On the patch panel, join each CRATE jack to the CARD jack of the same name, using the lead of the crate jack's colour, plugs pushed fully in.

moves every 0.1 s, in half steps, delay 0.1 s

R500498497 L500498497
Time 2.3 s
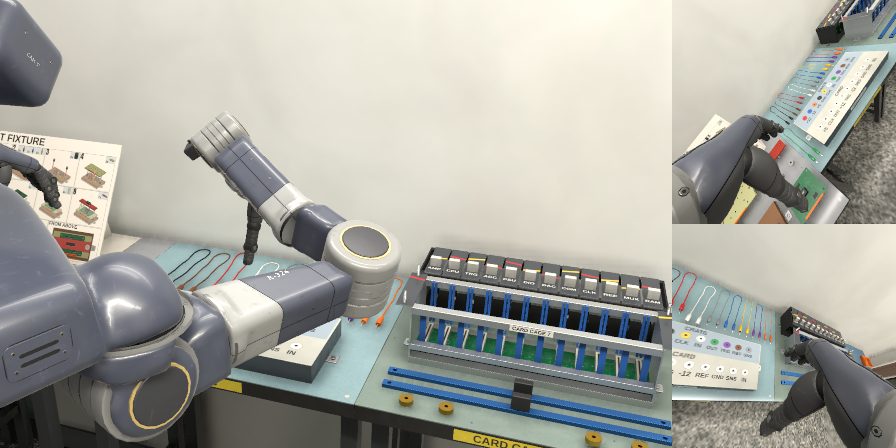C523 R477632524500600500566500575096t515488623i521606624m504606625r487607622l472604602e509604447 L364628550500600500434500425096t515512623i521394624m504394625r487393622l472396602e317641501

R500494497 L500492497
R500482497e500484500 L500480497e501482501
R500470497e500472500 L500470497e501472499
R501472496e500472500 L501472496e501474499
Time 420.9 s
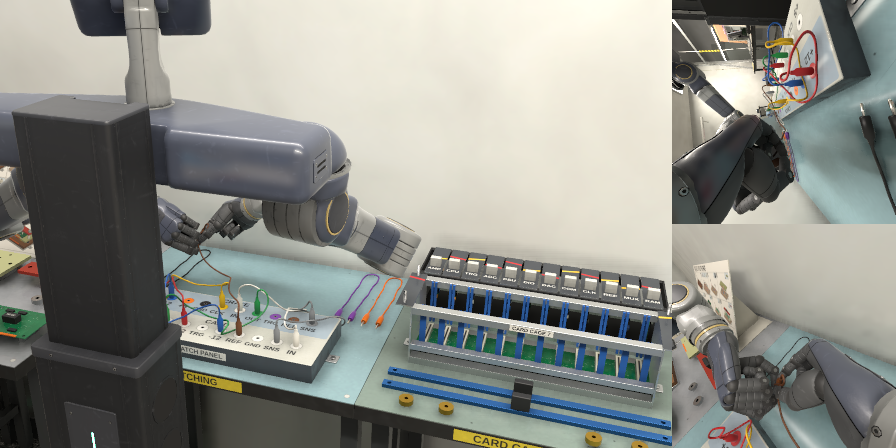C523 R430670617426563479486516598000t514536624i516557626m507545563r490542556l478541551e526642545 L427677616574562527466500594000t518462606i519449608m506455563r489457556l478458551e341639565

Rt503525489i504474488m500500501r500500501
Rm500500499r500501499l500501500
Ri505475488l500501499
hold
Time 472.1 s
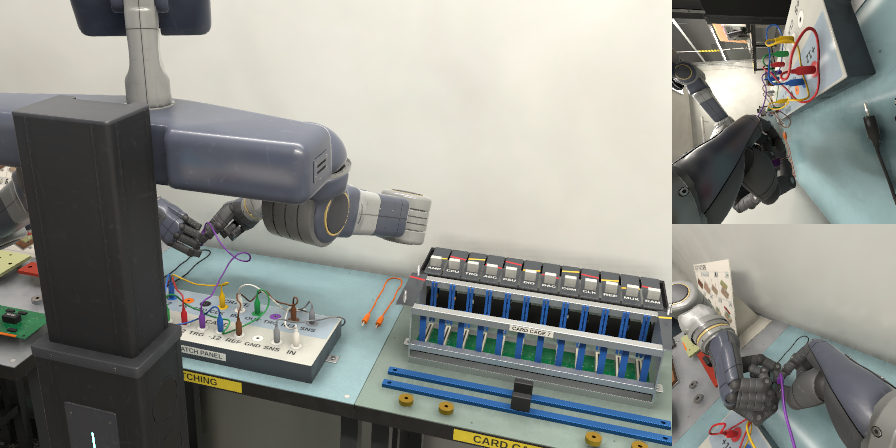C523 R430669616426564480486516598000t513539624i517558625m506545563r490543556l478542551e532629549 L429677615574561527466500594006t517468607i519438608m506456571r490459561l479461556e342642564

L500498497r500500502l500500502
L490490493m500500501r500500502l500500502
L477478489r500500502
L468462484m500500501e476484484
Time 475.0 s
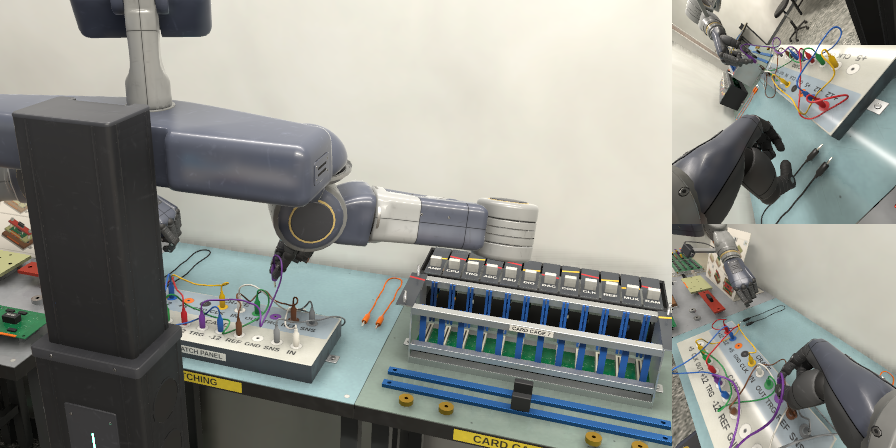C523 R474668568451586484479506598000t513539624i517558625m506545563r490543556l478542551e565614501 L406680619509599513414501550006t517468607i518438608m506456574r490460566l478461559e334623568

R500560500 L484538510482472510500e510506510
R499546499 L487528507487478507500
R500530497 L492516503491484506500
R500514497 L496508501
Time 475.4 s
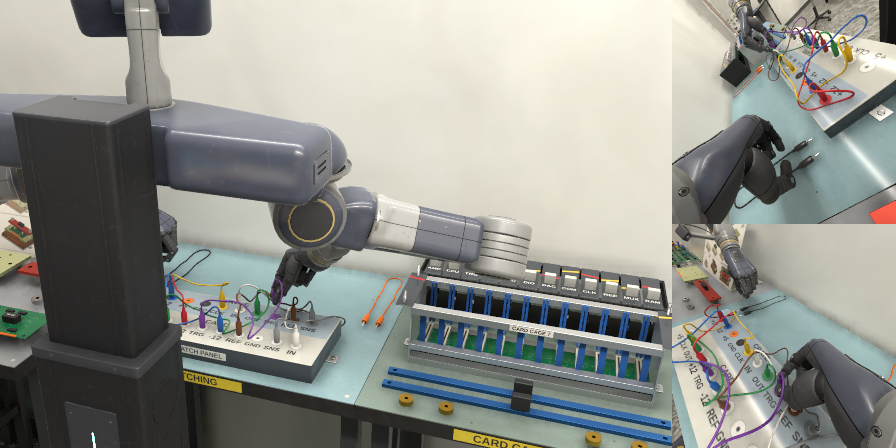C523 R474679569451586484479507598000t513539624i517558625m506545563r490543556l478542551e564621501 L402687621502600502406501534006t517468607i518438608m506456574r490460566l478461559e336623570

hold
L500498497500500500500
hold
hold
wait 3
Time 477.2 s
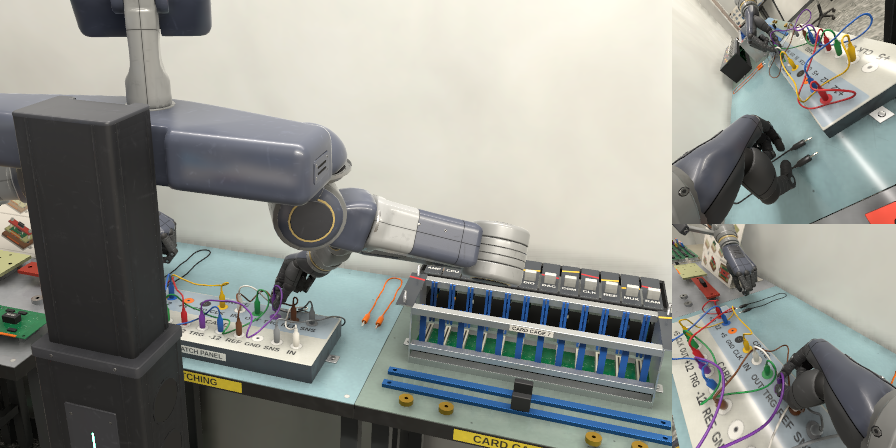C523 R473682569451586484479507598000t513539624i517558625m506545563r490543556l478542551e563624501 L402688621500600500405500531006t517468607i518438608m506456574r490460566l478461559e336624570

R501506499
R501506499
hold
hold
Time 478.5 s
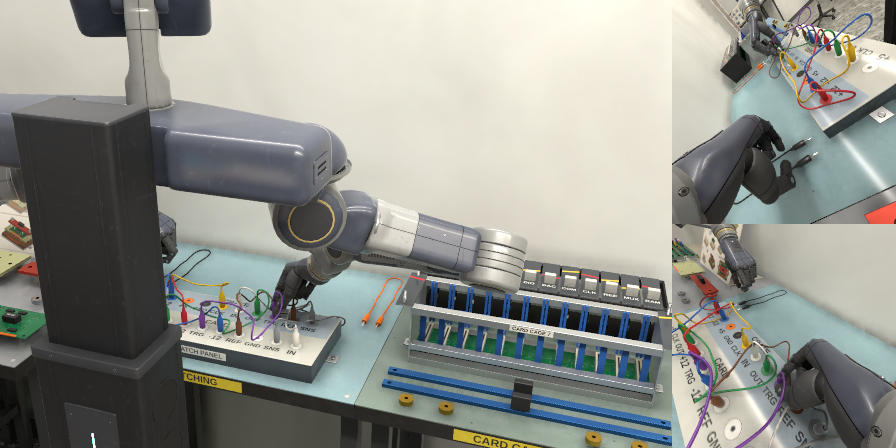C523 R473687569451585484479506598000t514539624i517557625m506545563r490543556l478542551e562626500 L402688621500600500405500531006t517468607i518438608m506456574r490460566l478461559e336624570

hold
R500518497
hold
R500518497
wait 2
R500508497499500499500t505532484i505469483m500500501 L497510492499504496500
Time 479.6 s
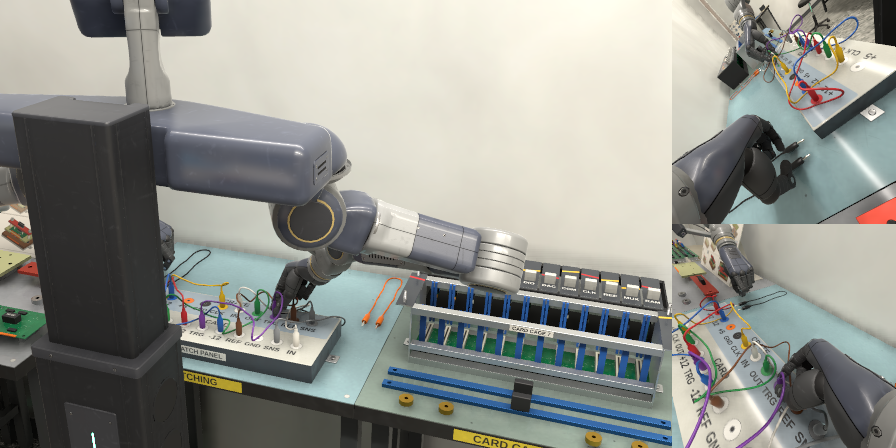C523 R473687569450585484479505598000t513537624i517558625m506544565r490542560l478541553e562626500 L401693617505600498407505537006t517468607i518438608m506456574r490460566l478461559e336628568

R500500497t501490501i498509501r500500502 L497540486e508516500
Rt500496501i499503501m500500502r500500502e501494504 L501528496
Rt500500501m500500501r500500502l500500501 L500516497500500500500
Rt500502500i500499500r500500502 L499508499
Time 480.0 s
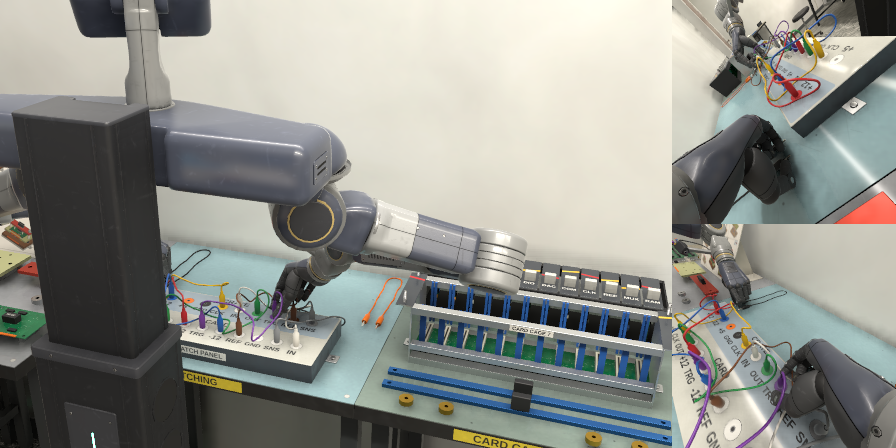C523 R473687569450585484479506598014t515526624i515567625m506543574r490541564l479539559e562626500 L400701613509599496410510542006t517468607i518438608m506456574r490460566l478461559e337632566

R500498497
R504484499
R511464500
R521444501 Li500501500
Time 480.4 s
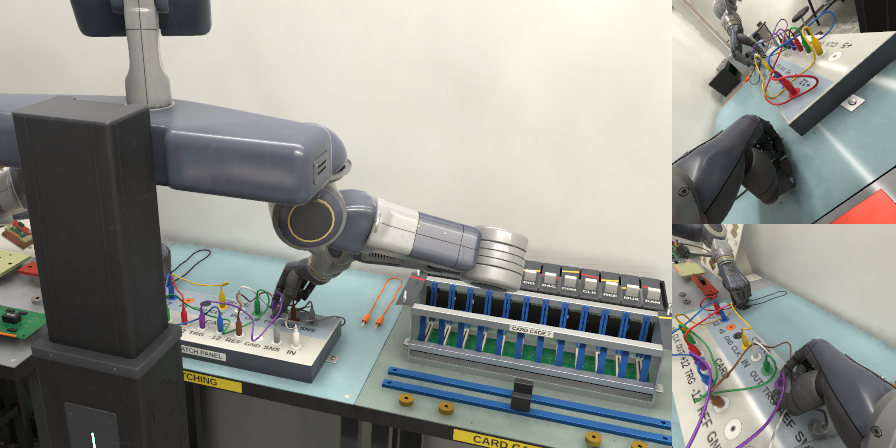C523 R474686569450585484479506598012t515528624i515566626m506543574r490541566l478539559e563625500 L400702613510599496410511542006t517468607i518438608m506456574r490460566l478461559e338633566

R530430504
R525420517501500496500e513436504
R510422530503500492500e506438531
R470448544504500487500
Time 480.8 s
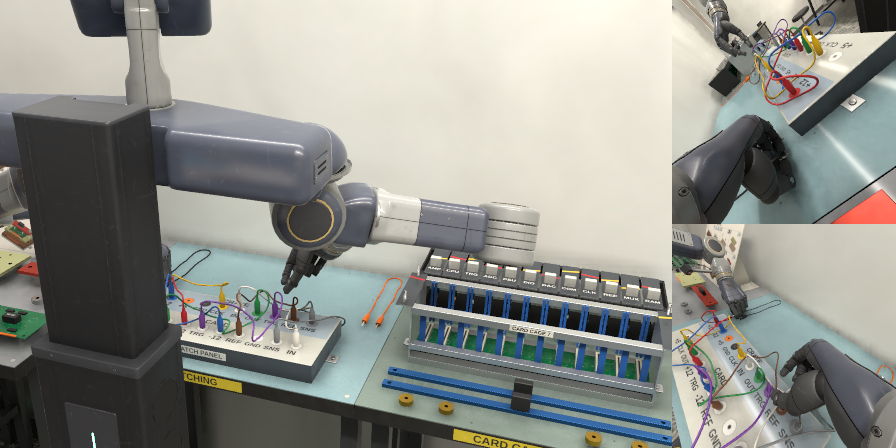C523 R479671571451586485479505598012t515528624i515566626m506543574r490541566l478539559e565613499 L400702613510599496410511542006t517468607i518438608m506456574r490460566l478461559e338633566

R433476555506502483500
R416490561507502482500
R414492560509502480500e437498636
R414494558509502480500e425490628
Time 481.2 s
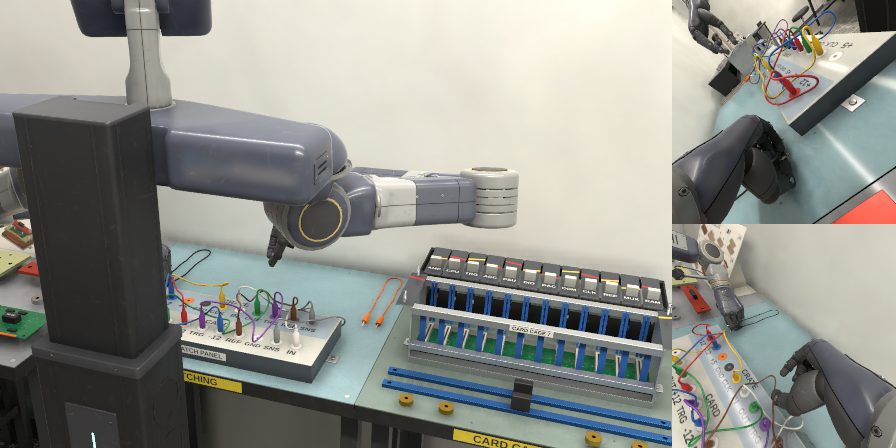C523 R468664583462592489480504598012t515528624i515566626m506543574r490541566l478539559e560607522 L400702614510599495410511542005t517468607i518439608m506456574r490460566l478461559e338633566

R415494556507502482500e415490616
R416496555507502482500e409486601
R422496552509502483500e406488585 Li500499500
R440496539507502487500e423486559
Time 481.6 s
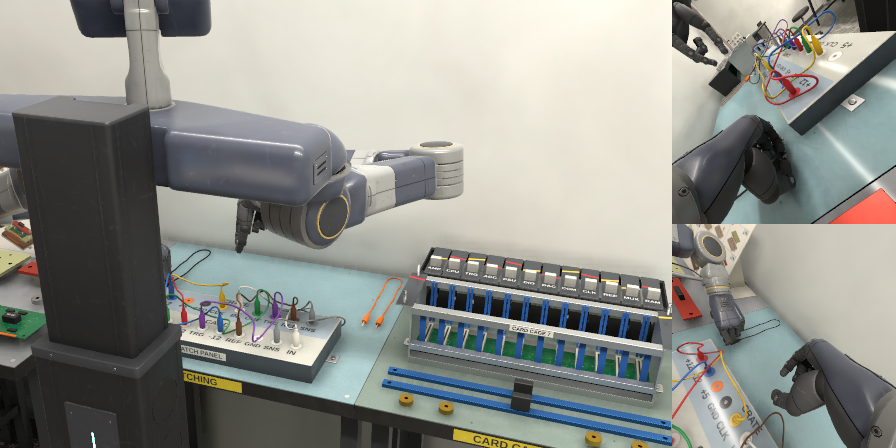C523 R450663596476597494482502598012t515528624i515566626m506543574r490541566l478539559e542605547 L400702614510599496410511542005t517468607i518439608m506456574r490460566l478461559e337633566

R462496524504502490500e446490537
R482498510
R496498501
hold
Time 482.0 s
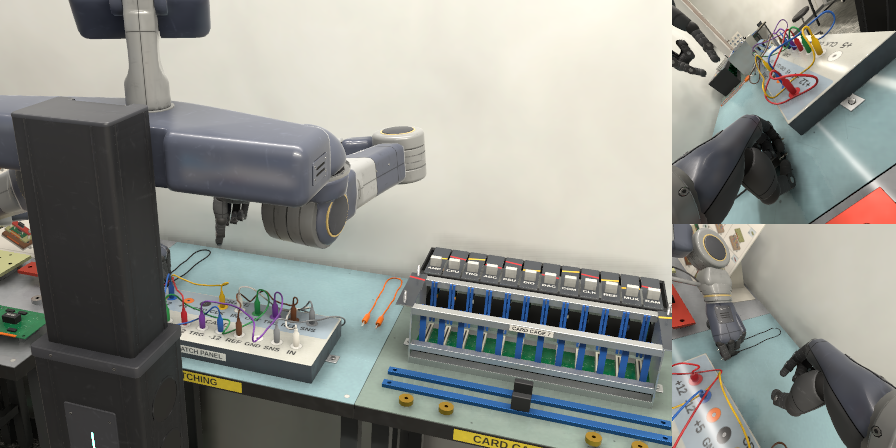C523 R441662603483599497483500599012t515528624i515566626m506543574r490541566l478539559e530603557 L400702614510599496410511542006t517468606i518438608m506456574r490460566l478461559e337633566

hold
hold
Li499501500
hold
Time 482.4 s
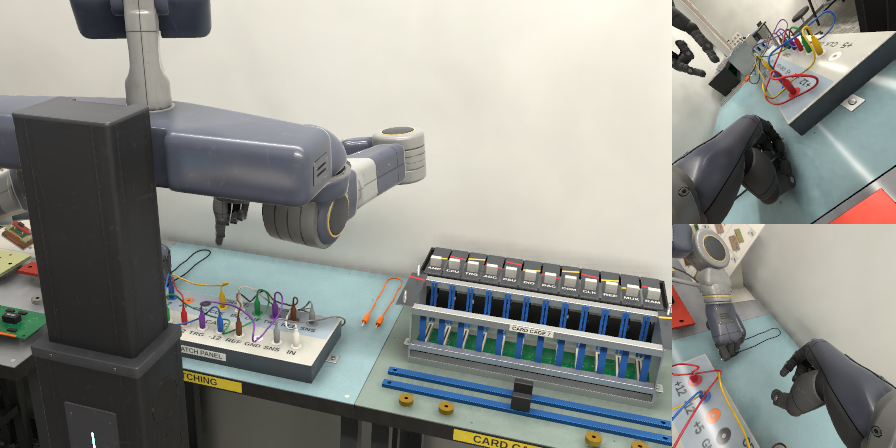C523 R441662603483599497483500599012t515528624i515566626m506543574r490541566l478539559e530603557 L400702614510599496410511542006t517468607i518438608m506456574r490460566l478461559e337633566

hold
R503500497
hold
hold
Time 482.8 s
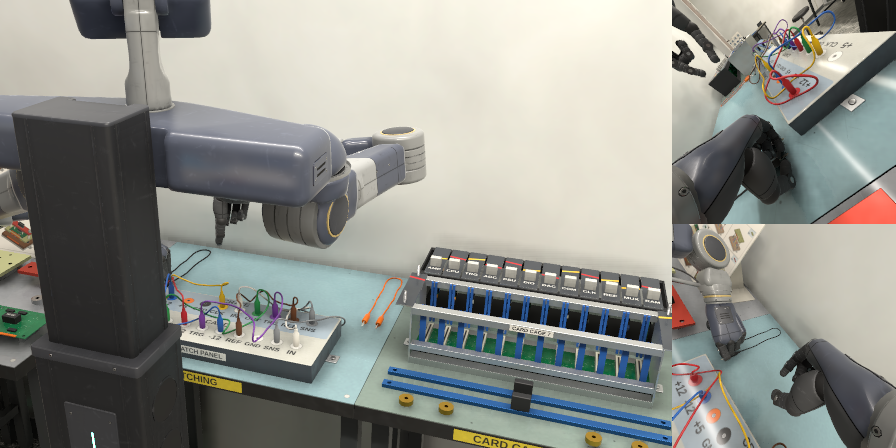C523 R441663603483599497483500599012t515528624i515566626m506543574r490541566l478539559e530603556 L400702614510599496410511542005t517468607i518439608m506456574r490460566l478461559e337633566

Lt501500500
hold
Lt500495500i500505500
Li501505500
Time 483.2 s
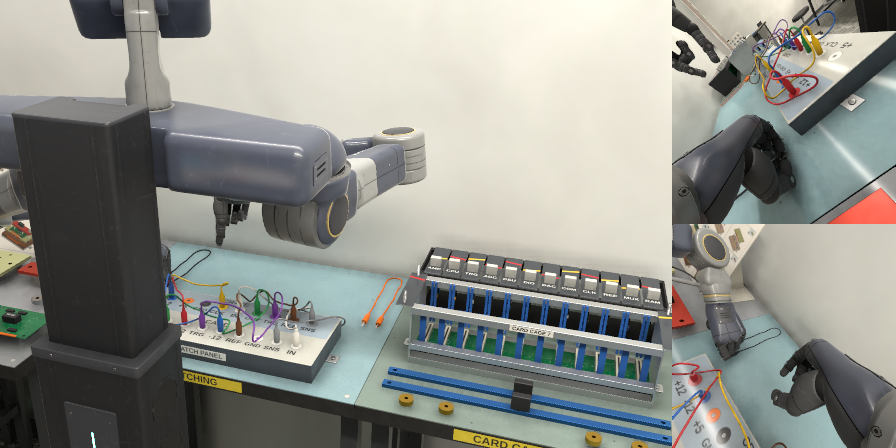C523 R441663603483599497483500599012t515528624i515566626m506543574r490541566l478539559e530603556 L400702614510599496410511542005t518468606i518439608m506456574r490460566l478461559e337633566

Li501505500
Li501505500
Lt500499500i500505500
Lt500503500i500505500
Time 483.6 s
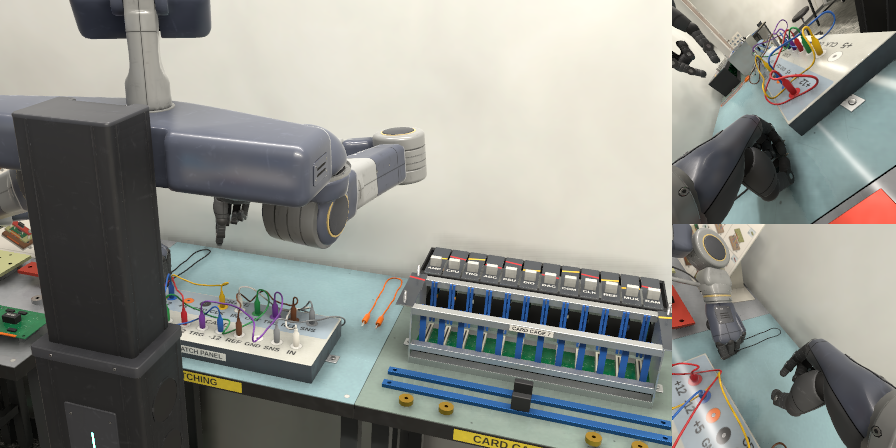C523 R441663603483599497483500599012t515528624i515566626m506543574r490541566l478539559e530603556 L400702613510599496410511542000t517463607i519445608m506456574r490460566l478461559e337633566

Lt500501499i500501499r500500499
Lt501498498i501502498m500500498r500499498l501499498
Lt501495498i501503498m500500497r500500497
L503500497t500497499i500502500r500500497l501500497
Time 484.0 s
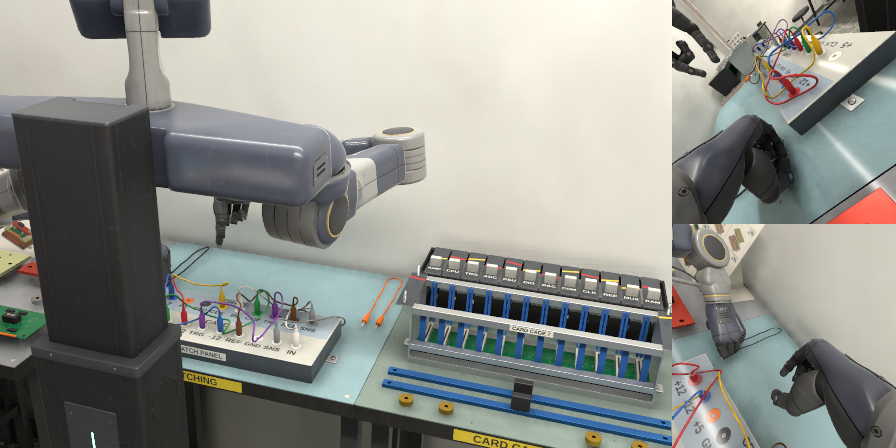C523 R441663603483599497483500599012t515528624i515566626m506543574r490541566l478539559e530603556 L400703614510599496410511542000t518464606i519448607m507456573r490460565l479461558e337633566

L503500497m500500497r500500497l500500498
L500502497t500499500m500500497r500500497l500500498
L501502499t500498500i500502499m500500497
L501502499r499499498l500499499
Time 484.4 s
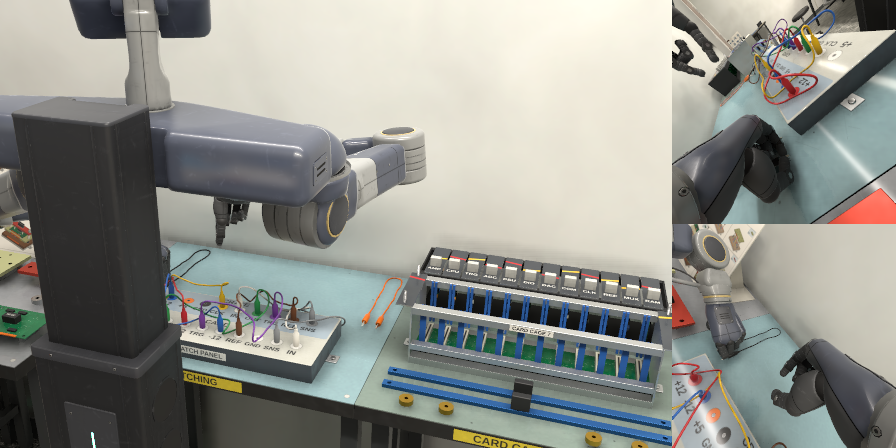C523 R441663603483599497483500599012t515528624i515566626m506543574r490541566l478539559e530603556 L400703613510599496410511542000t518463605i519448608m507456569r491460562l479460556e337634566

Ll500499499
Lt500497499i501503498m500500498l500499499
Lr500499498l500499498
Li501504498m500500498
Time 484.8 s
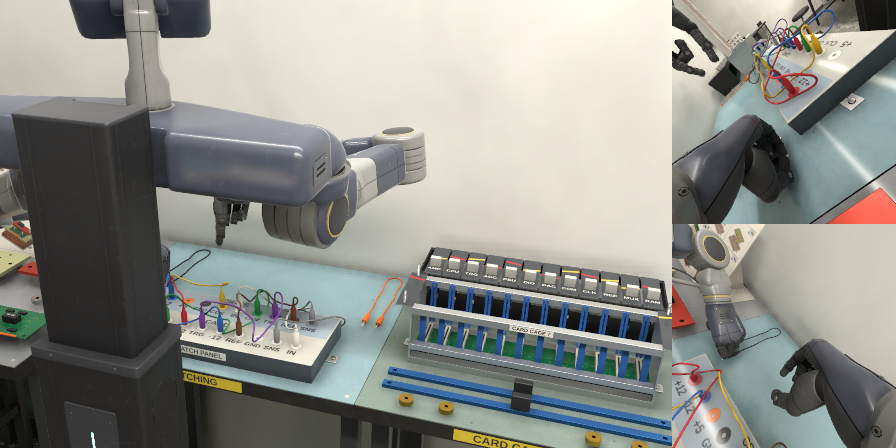C523 R441663603483599497483500599012t515528624i515566626m506543574r490541566l478539559e530603556 L400703614510599496410511542000t518462605i519448607m507456567r490459560l478459554e338634566

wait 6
Lm500500501r500500501l501501501
hold
hold
Re501516499
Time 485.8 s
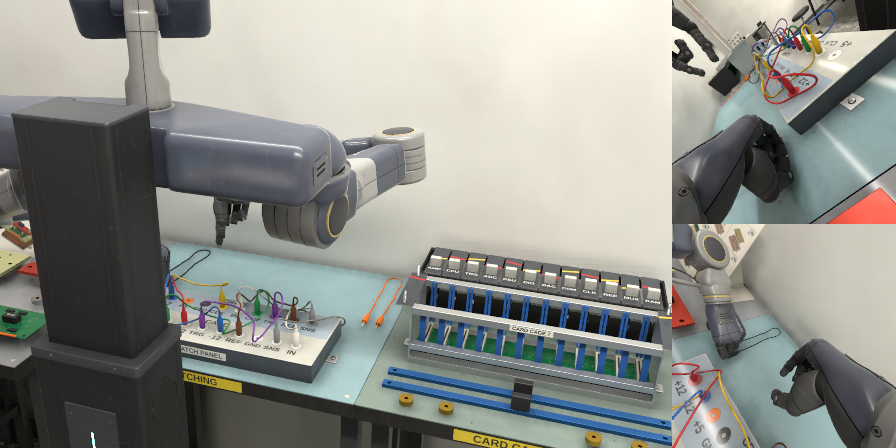C523 R441663603483599497483500599012t515528624i515566626m506543574r490541566l478539559e530603556 L400703614510599496410511542000t518462605i520449607m507456567r490458559l479459554e338634566

Re501548496 Lm500500501
Re503570492
Re496576490
Re493574487 L501500499
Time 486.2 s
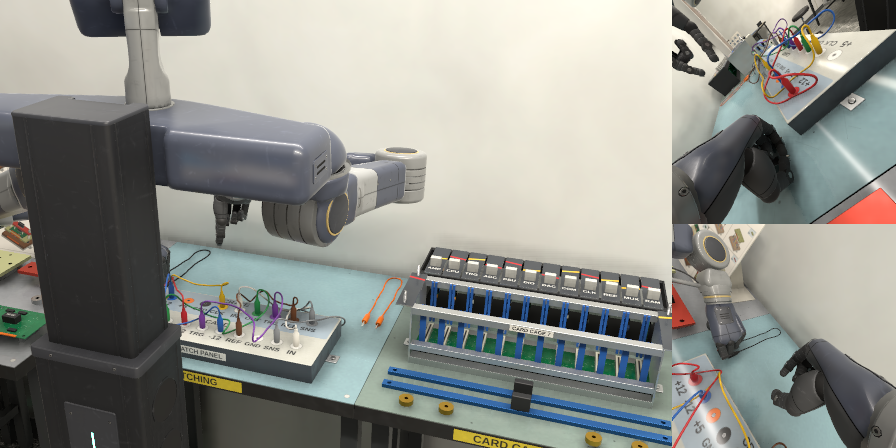C523 R441663603483599497483500599012t515528624i515566626m506543574r490541566l478539559e530612555 L400703614510599496410511542000t518462605i520449607m507456568r490458560l479460554e338633566

Re489572486
Re483570486
Re486548489
hold
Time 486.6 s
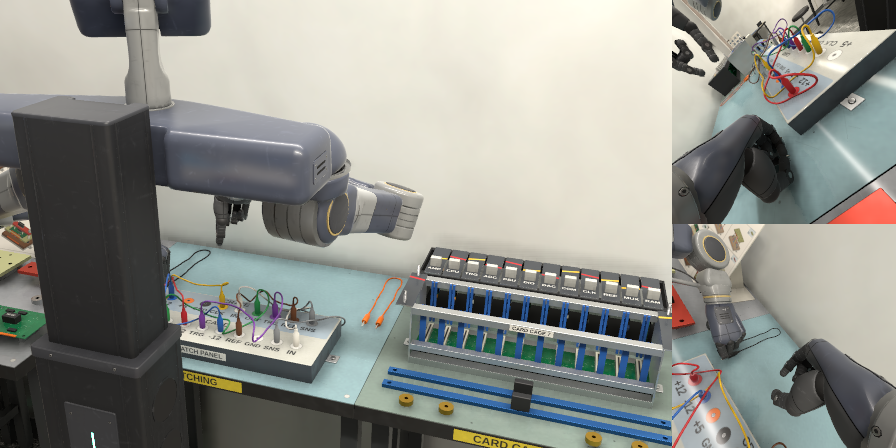C523 R441663603483598497483500599012t515528624i515566626m506543574r490541566l478539559e528627553 L400703614510599496410511542000t518462605i520449607m507456568r490458560l479460554e338633566

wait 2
Lt500497500
hold
L503486497
L504466499503502500500
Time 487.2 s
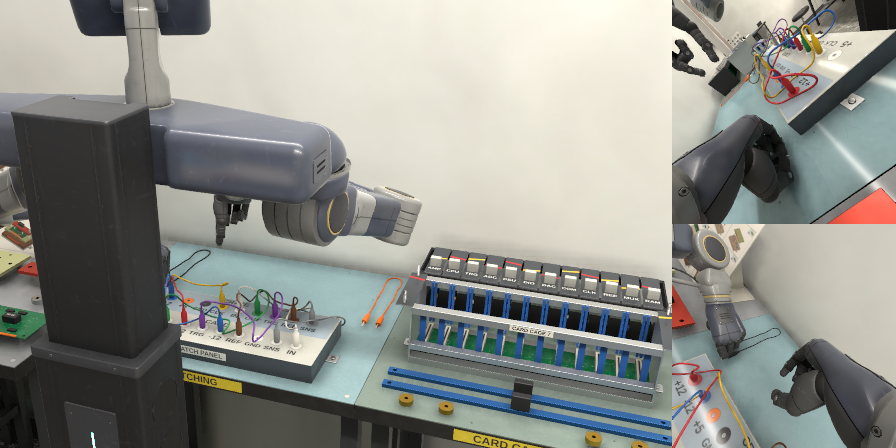C523 R441663603483599497483500599012t515528624i515566626m506543574r490541566l478539559e527629552 L400703614510599496410511542000t518462606i520449607m507456568r490458560l479460554e338633566

L513454504510510499500i501504497
L525454511520520497500m500500499
R501498496 L534458514524526496500r500500499
L535462516525526494500i500504498e507480521
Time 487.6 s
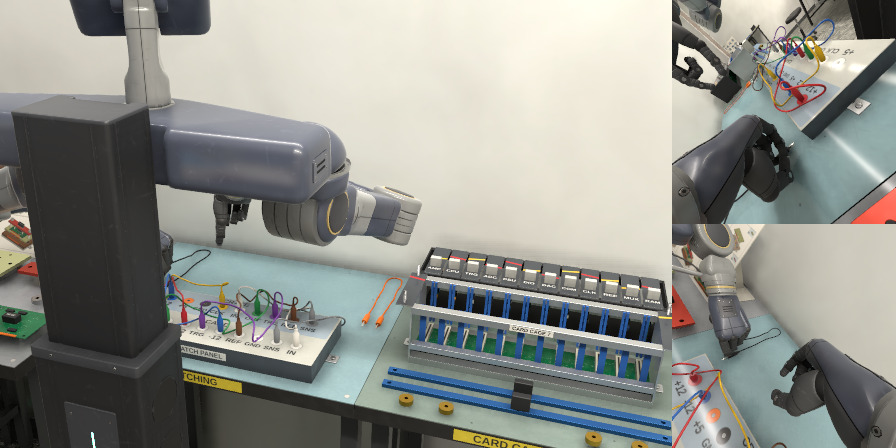C523 R441663603483599497483500599012t515528624i515566626m506543574r490541566l478539559e527629552 L403695615511599503413508549000t517462606i520449607m507456568r490458560l479460554e337630567

L534466514525526492500m500500499l500500499
L531468514524526487500
R501500504499500504500 L530472516524526485500
R506500514497500511500 L530476513521524482500
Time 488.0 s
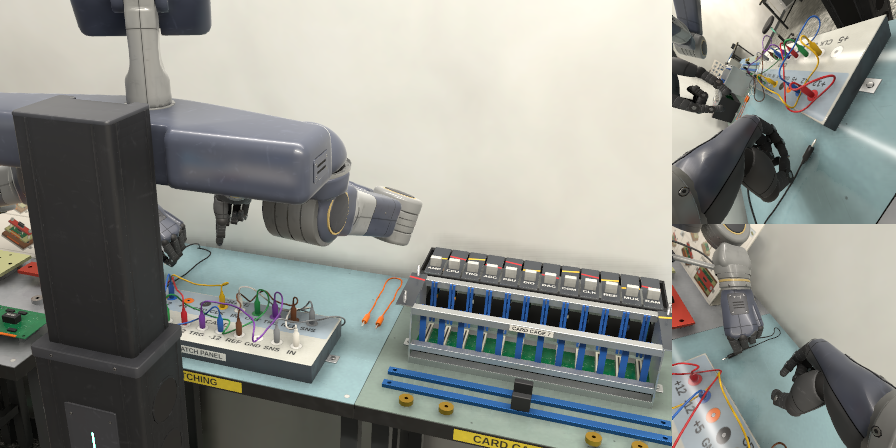C523 R441663603483599497483500599012t515528624i515566626m506543574r490541566l478539559e527629552 L410687620519596518425502566000t517462607i520449608m507456566r490459559l479460553e338628570

R510502527493502518500 L530478513520524480500
R513502538490504527500 L527480513518524479500
R514502545489504531500 L527484513518522476500
R514504548487504532500 L527484513517522475500
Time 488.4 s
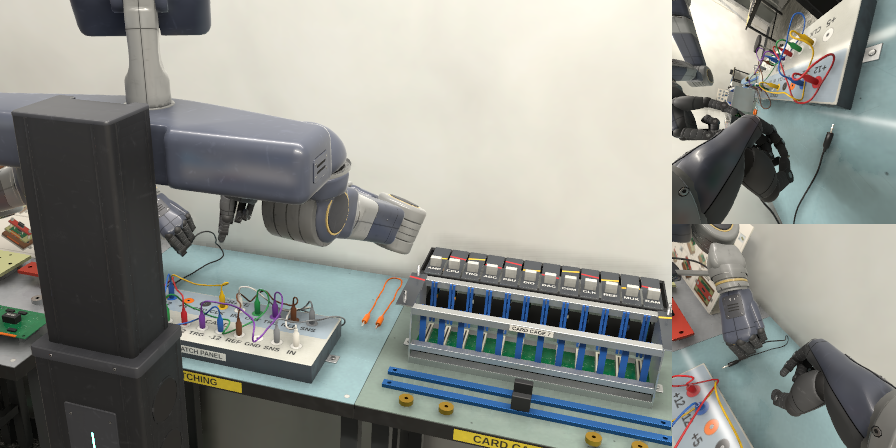C523 R442663609470595492484503599012t515528624i515566626m506543574r490541566l478539559e529633549 L417682623537589527439501579000t517462607i520449608m507456566r490459559l479460553e341630571

R513504550487504532500 L525486511516522473500e518516510
R513506550489504534500 L525488511516522473500e520514511
R511506548489504534500 L525490511514520475500e523516511
R511508548489506534500 L525490511514520475500e525516514
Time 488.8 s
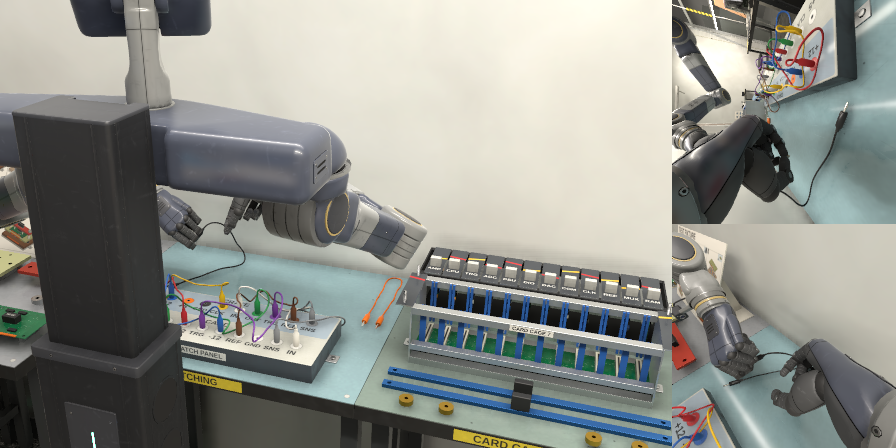C523 R444664620448584484486509599012t515528624i515566626m506543574r490541566l478539559e528638546 L423679627559575529454502589000t517462607i520449608m507456566r490459559l479460553e344634573

R504514544489506531500 L520492509513516479500
R493524541490504530500 L514494506509512486500
R477532525493502521500 L507496501504506493500
R465538507497502508500 L504498499501502496500
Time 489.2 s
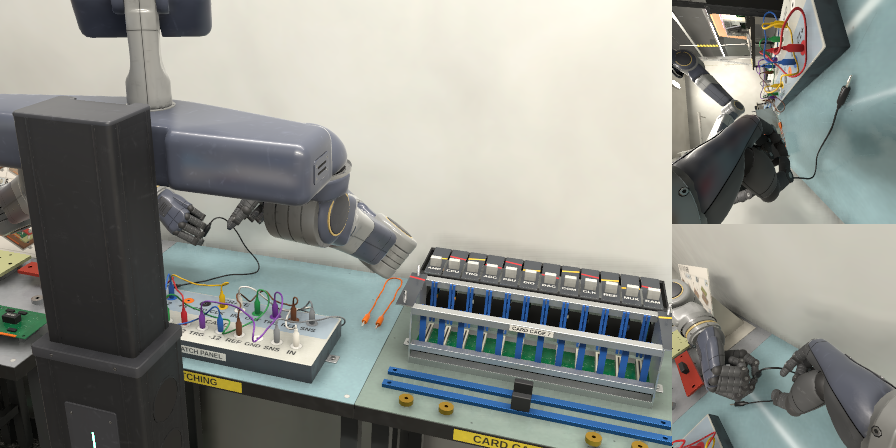C523 R444667630429567480486515598012t515528624i515566626m506543574r490541566l478539559e523643547 L428677629573563527465500594000t517462607i520449608m507456566r490459559l479460553e348637575

R459524498500502503500e477502508
R460506494
R466490494
R472484494
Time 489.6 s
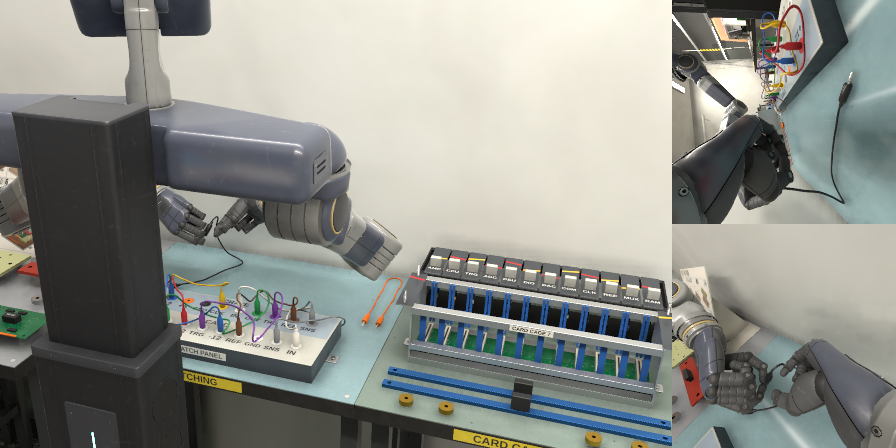C523 R435672631425563479486516598012t515528624i515566626m506543574r490541566l478539559e517644549 L429677629575561527466500594000t518462607i520449608m507456566r490459559l479460553e349637575

R482486496
Ri500499500
R500498497
hold
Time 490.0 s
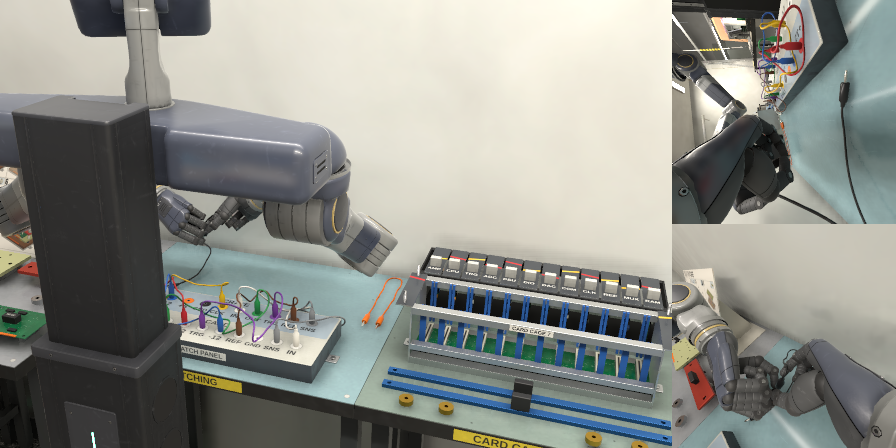C523 R431670631426563479486516598012t515528624i515566626m506543574r490541566l478539559e516643550 L429677629574561527466500594000t518462607i520449608m507456566r490459559l479460553e349637575

hold
hold
R503498497t500505500i501494500
R504498496
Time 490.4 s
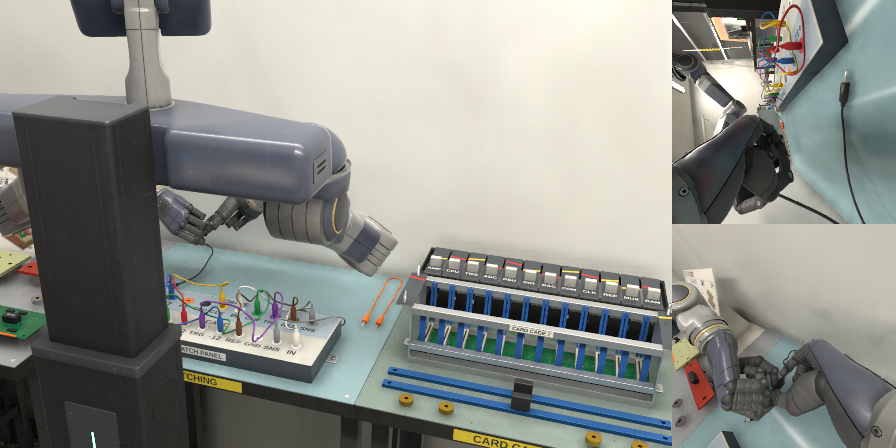C523 R431670631426563479486516598011t515528624i515566626m506543574r490541566l478539559e516643550 L429677629574561527466500594000t518462607i520449608m507456566r490459559l479460553e349637575

Ri501494500
Rt500504500i500496500
Rt500502499i500496499
Rt501510497i502488496m500500498r500500498l501500499 L500498497
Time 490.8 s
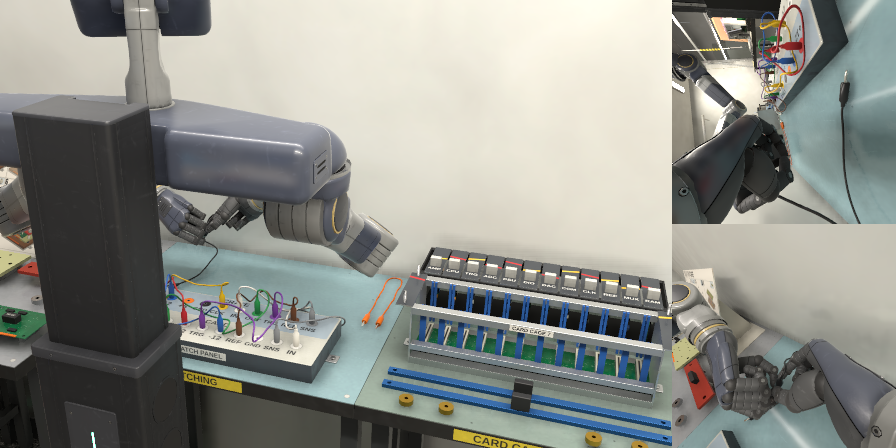C523 R431670631426563479486516598003t515533624i516559626m506543574r490541566l478539559e516643550 L429677629574561527466500594000t517462607i520449608m507456566r490459559l479460553e349637575

Rt502519493i504480492m500500497r500500497l501500497
Rt502524491i504476489m500500497
Ri503476489m500500497r500500497
Rt503523491i501477489m500500497r500500497l501500498
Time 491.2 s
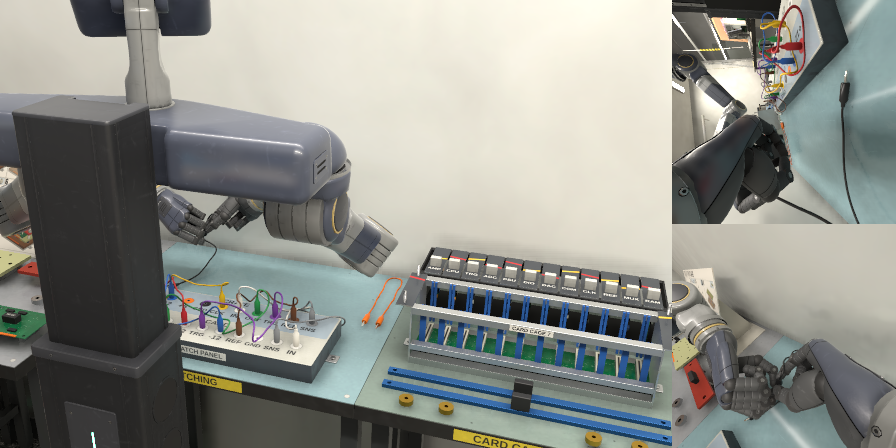C523 R431670631426563479486516598000t515536624i520556625m506543572r490541563l479539557e516643550 L428677629574561527466500594000t517462606i520449608m507456566r490459559l479460553e349637575

Rt503522491i502478489m500500497l501500498
Rt503520492i503480491m500500497r500500497l500500498
Rt503517494i503483493m500500497l500500498
Rt503520493i504480492m500500497r500501497l500500498
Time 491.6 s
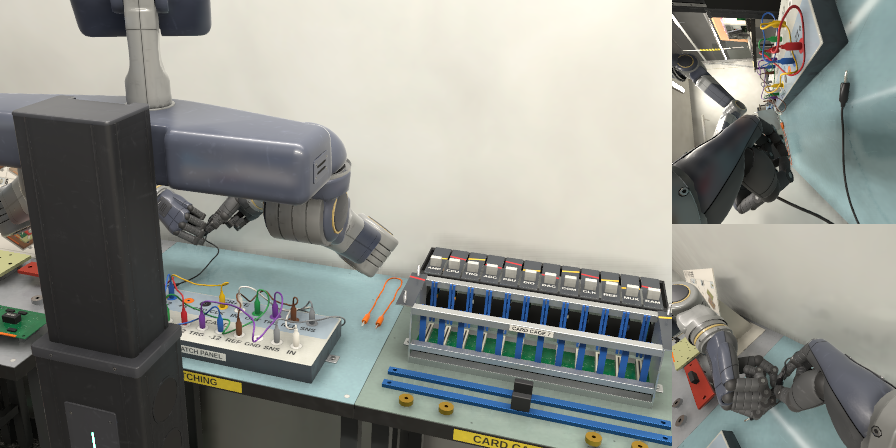C523 R431670631425563479486516598000t514536624i516556625m506544569r490540561l479539555e516643550 L428677629574561527466500594000t517462607i520449608m507456566r490459559l479460553e349637575

Rt503523491i504477490m500500497l500501498
Rt504524490i505476489m500500497r500501498
Rt504525490i505475488m500501498r500501498l500501499
Rm500501498l500501499
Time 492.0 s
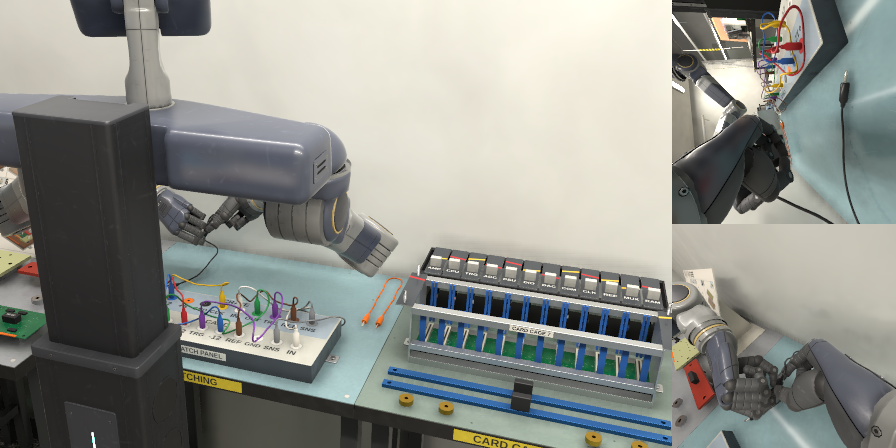C523 R431670631425563479486516598000t514536624i516556625m506544565r490541558l479540552e516643550 L428677629574561527466500594000t517462607i520449608m507456566r490459559l479460553e349637575

hold
Rr499501499l500501499
Rt504527489i505473487 Lt501498499i500503498
Rt504528488i506472486 Lt500499500i500501500
Rt504529487 Lt500501500i500499500
